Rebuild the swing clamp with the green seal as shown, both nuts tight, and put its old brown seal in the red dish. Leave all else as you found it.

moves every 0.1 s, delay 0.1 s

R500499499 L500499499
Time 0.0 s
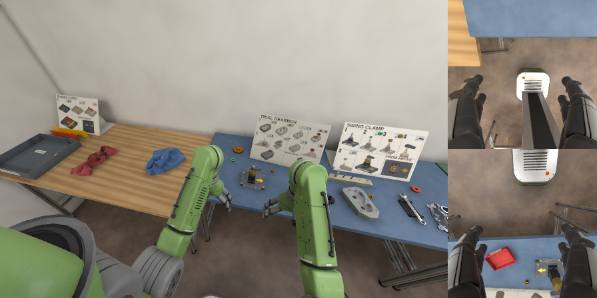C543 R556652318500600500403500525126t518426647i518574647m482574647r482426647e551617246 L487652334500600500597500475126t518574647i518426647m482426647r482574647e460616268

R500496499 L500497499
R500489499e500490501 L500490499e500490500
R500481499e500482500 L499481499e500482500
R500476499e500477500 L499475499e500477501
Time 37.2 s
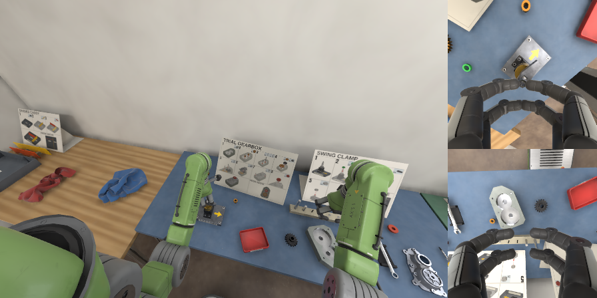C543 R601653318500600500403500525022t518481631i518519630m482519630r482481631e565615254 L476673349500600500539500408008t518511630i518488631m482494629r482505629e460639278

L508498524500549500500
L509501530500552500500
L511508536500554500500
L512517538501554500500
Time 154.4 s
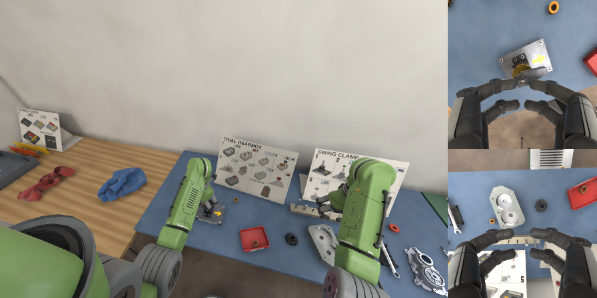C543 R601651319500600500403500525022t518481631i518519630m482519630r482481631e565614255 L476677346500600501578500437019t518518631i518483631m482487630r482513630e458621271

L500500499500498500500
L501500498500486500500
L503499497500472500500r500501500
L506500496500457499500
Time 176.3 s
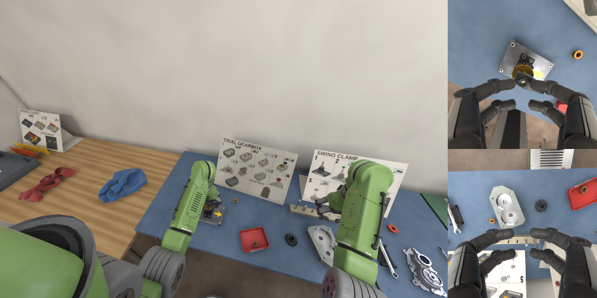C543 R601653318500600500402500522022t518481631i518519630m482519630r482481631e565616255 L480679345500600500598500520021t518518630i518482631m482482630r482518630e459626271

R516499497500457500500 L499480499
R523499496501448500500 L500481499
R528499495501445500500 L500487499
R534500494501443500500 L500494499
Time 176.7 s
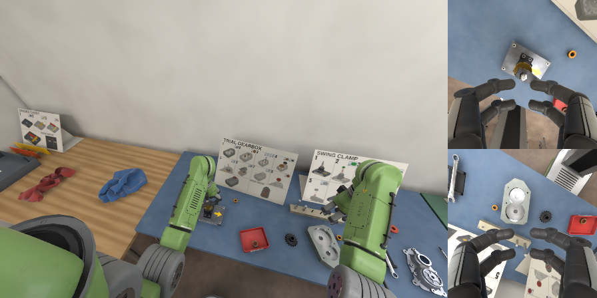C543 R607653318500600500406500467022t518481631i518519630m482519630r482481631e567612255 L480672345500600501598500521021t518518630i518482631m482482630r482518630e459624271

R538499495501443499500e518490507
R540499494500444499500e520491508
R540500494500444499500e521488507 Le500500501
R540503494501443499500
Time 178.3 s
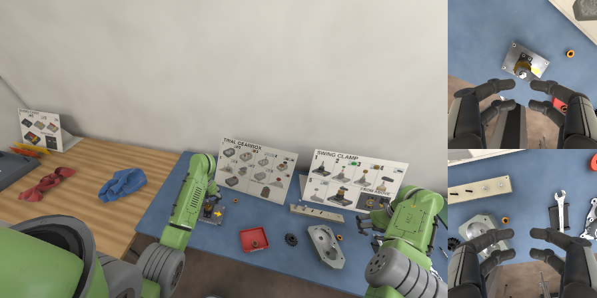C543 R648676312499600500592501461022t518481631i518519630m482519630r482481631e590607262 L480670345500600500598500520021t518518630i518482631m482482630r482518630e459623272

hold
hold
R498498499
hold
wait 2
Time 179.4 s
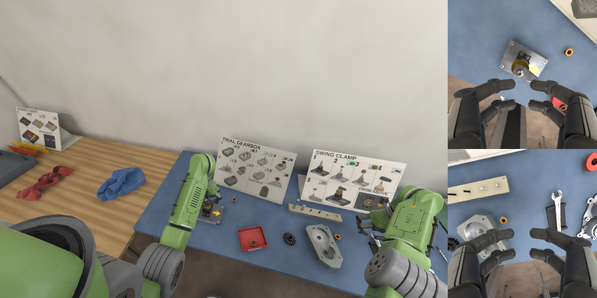C543 R650675311500600500592500460022t518481631i518519630m482519630r482481631e593607260 L481671344501600500598499520021t518518630i518482631m482482630r482518630e462623270

B492451500
Re498506500 B492455500
B494465501
B496479501
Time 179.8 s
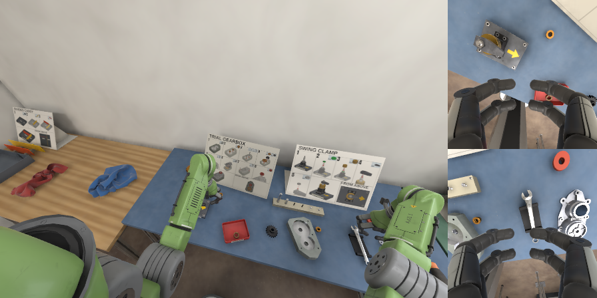C543 R647677312499600500592501461022t518481631i518519630m482519630r482481631e587607263 L479670345499600500598500520021t518518630i518482631m482482630r482518630e456623273

hold
hold
hold
hold
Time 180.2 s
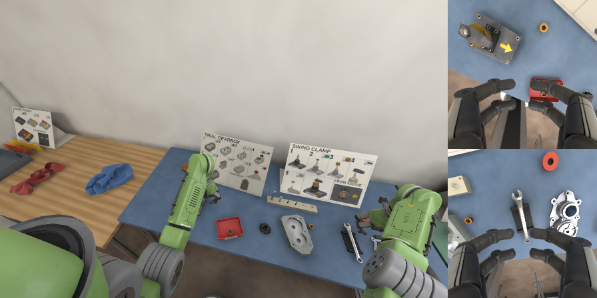C543 R647676313500600500592500461022t518481631i518519630m482519630r482481631e588608262 L478671345500600500598500521021t518518630i518482631m482482630r482518630e457623272

hold
hold
hold
hold
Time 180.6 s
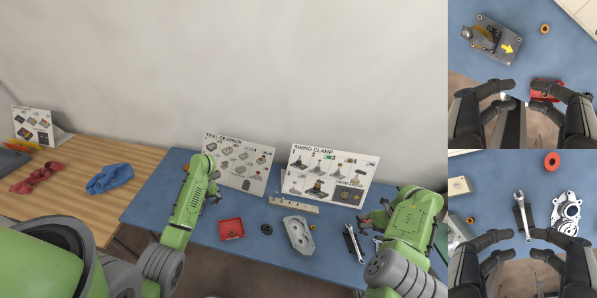C543 R648676312500600500592500461022t518481631i518519630m482519630r482481631e590608262 L480670345500600500598500520021t518518630i518482631m482482630r482518630e459623272

hold
hold
R498504498500493500500
R499513496500487500500e500512499 Le500499501
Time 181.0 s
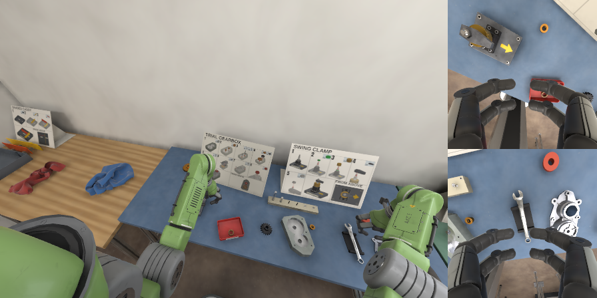C543 R648676312500600500592500461022t518481631i518519630m482519630r482481631e590608262 L480670345500600500598500520021t518518630i518482631m482482630r482518630e459623272

R500527495500487500500
R500537496500489499500
R499542498
R498541500
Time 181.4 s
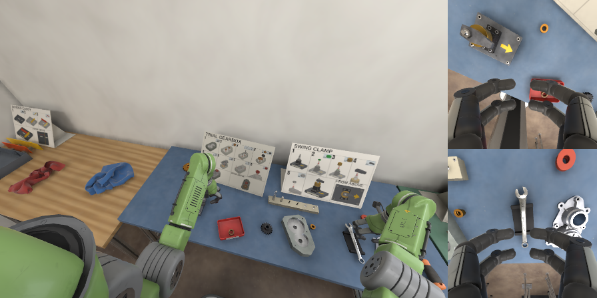C543 R648685311500600500597500476022t518481631i518519630m482519630r482481631e590612262 L480669345500600500598500521021t518518630i518482631m482482630r482518630e459622272

R498531500501500500500
R499519500
R500507499
R499502499
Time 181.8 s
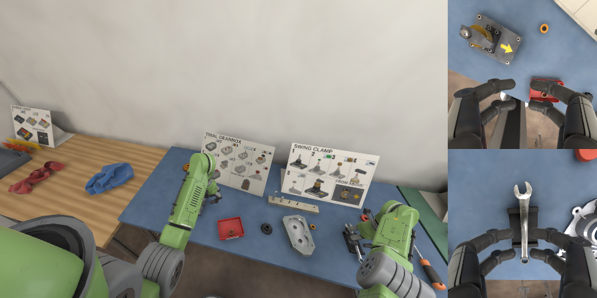C543 R648699311500600500598500478022t518481631i518519630m482519630r482481631e591617262 L480669345500600500598500521021t518518630i518482631m482482630r482518630e459622271

hold
hold
hold
R500507500
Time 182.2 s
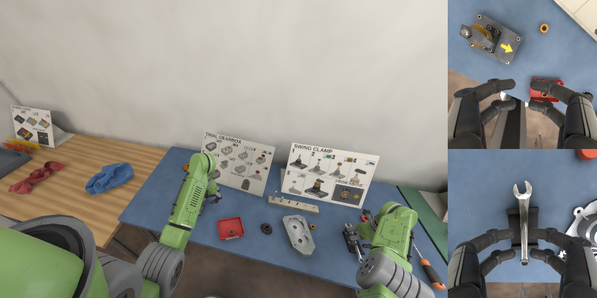C543 R648700311500600500598500478022t518481631i518519630m482519630r482481631e591617263 L480669345500600500598500520021t518518630i518482631m482482630r482518630e459622272

R501515500
R501519499
R500516499
R499510499
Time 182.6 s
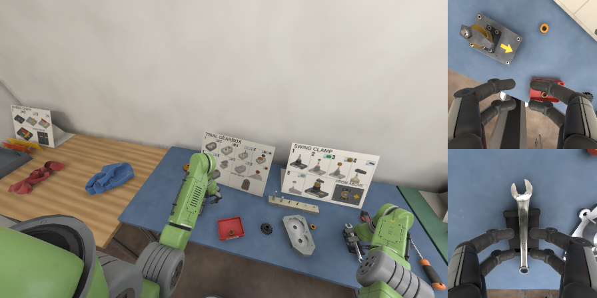C543 R649705311500600500598500478022t518481631i518519630m482519630r482481631e593618264 L480669345500600500598500520021t518518630i518482631m482482630r482518630e459622272

hold
hold
R498499499
hold
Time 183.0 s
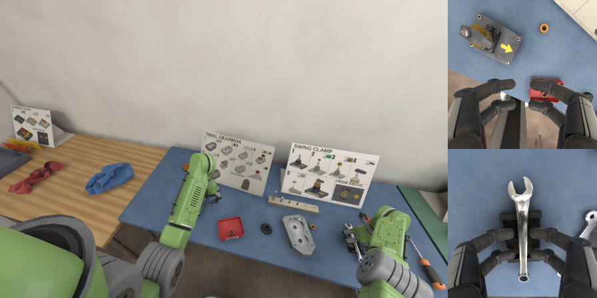C543 R649708311500600500598500478022t518481631i518519630m482519630r482481631e593619264 L480669345500600500598500520021t518518630i518482631m482482630r482518630e459622272

hold
hold
Rt500505500i500495500m500495500r500505500
hold
R499499499t500505500i500495500m500495500r500505500
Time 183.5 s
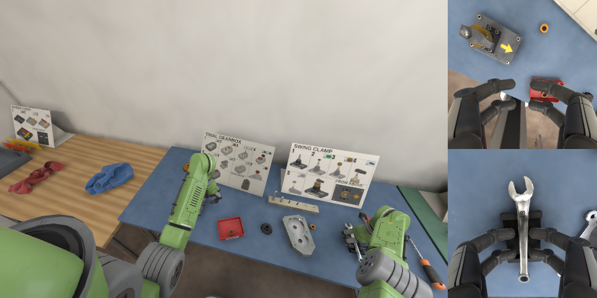C543 R649708311500600500598500478017t518483631i518517631m482517631r482483631e593619264 L480669345500600500598500521021t518518630i518482631m482482630r482518630e459622272

Rt500503500i500500499m500496500r500504500
Rt500500499i500499500m500499500r500501500
Rt500502497i500493496m500493496r500507496
Rt500507495i500486493m500487492r500513492
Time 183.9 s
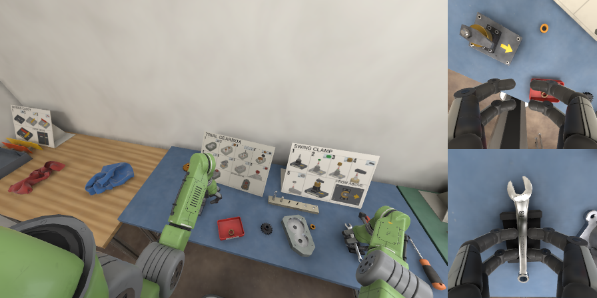C543 R649708311500600500598500478012t518486630i518515630m482514631r482487631e593619264 L480669345500600500598500520021t518518630i518482631m482482630r482518630e459622272

Rt500509494i500484490m500484490r500516490
Rt500508496i500487493m500486492r500514492
Rt500507496i500489494m500488493r500512493
Rt500506497i500490495m500489494r500511494
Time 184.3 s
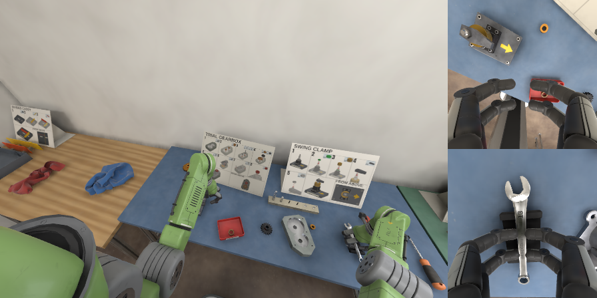C543 R649708311500600500598500478008t518487629i518511629m482512629r482488629e593619264 L480669345500600500598500521021t518518630i518482631m482482630r482518630e459622272

Ri500491496m500490495
Rt500505497m500491495r500510495
Ri500492496m500491496r500509496
R499497499t500504498m500492496r500508496
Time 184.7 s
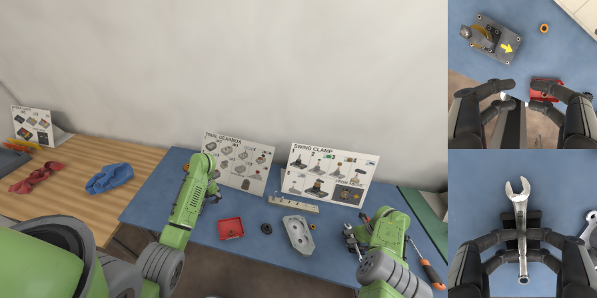C543 R649708311500600500598500478009t518487629i518512629m482512629r482488629e593619264 L480669345500600500598500520021t518518630i518482631m482482630r482518630e459622272

R499492499i500493496 L494499502
R499484499 L488499506
R498469500m500493496r500508496 L478500512
R494456500t500504498 L470500517
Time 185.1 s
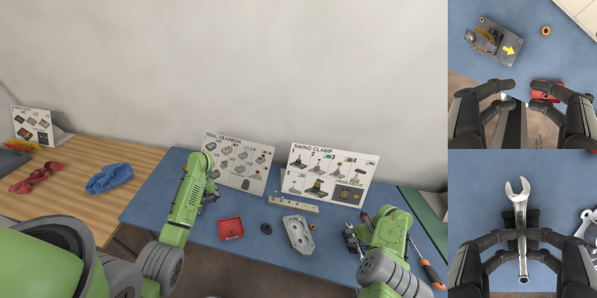C543 R649704311500600500598500478009t518487630i518512629m482512629r482488630e592619263 L477669346500600500598500521021t518518630i518482631m482482630r482518630e458621272

R484445502 L465499520
R472442503499499500500 L466499520
R457443505 L473499515
R444449506 L483499509
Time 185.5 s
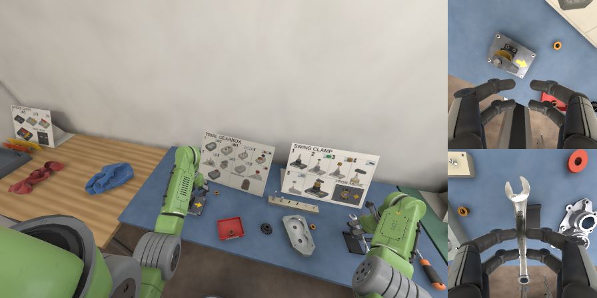C543 R641682312501600501598499479009t518487630i518512629m482512629r482488630e585615260 L464670355500600500598500521021t518518630i518482631m482482630r482518630e456620278

R435462507 L491499503
R432475507
R432489507
R432496508
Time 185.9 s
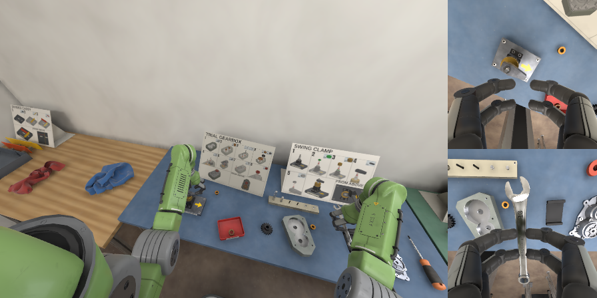C543 R616668315502600501598498479009t518487630i518512629m482512629r482488630e571612254 L461669356500600500598500520021t518518630i518482631m482482630r482518630e456620280

R432500508
R431501508
R431501507
R432500507
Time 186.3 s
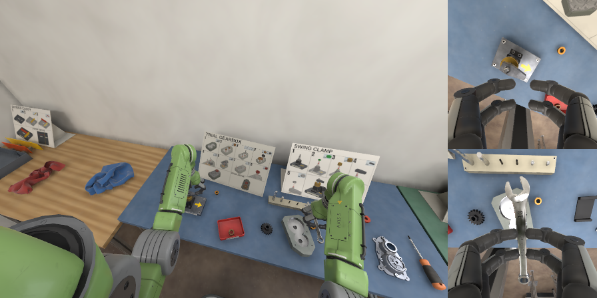C543 R589668319501600500598499479009t518487630i518512629m482512629r482488630e559614249 L461670356500600500598500520021t518518630i518482631m482482630r482518630e455620280

R432500507 L500499499
R433500507
R438501506
R448501505
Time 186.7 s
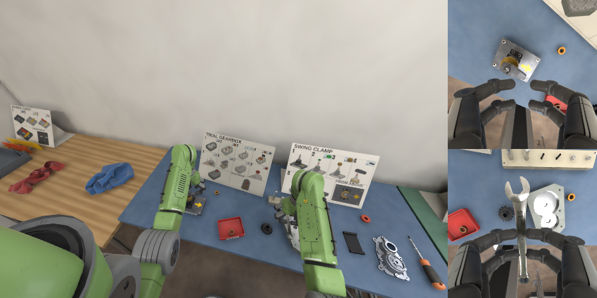C543 R562668323501600500598499479009t518487630i518512629m482512629r482488630e552616247 L461669357500600500598500520021t518518630i518482631m482482630r482518630e456620281

R463500504
R476500502
R489500500
hold
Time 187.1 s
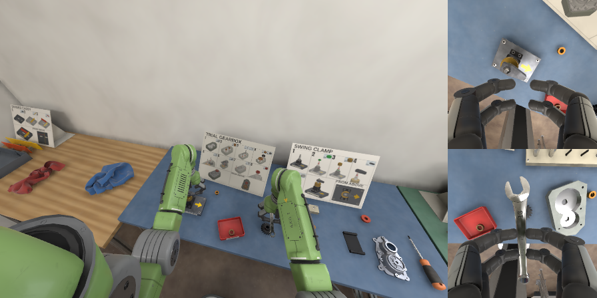C543 R548668324501600499598499479009t518487630i518512629m482512629r482488630e549617248 L462670356500600500598500520021t518518630i518482631m482482630r482518630e456620280

R500499499
hold
R500499499
hold
R501499498 L501500499
hold
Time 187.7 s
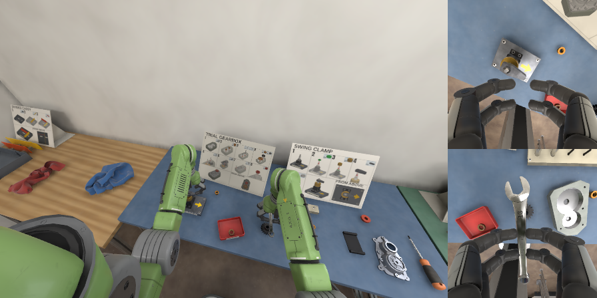C543 R548668324500600500598500479009t518487630i518512629m482512629r482488630e549617248 L462669357500600500598500521021t518518630i518482631m482482630r482518630e456620280

L501499499
hold
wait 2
B500502504
B502509515
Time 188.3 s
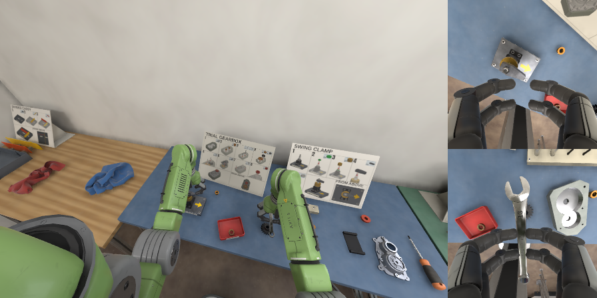C543 R548668324500600500598500479009t518487630i518512629m482512629r482488630e549617248 L462670357500600500598500520021t518518630i518482631m482482630r482518630e456620281

B504520531
B506531547
R494499502 B506540560
B507546569
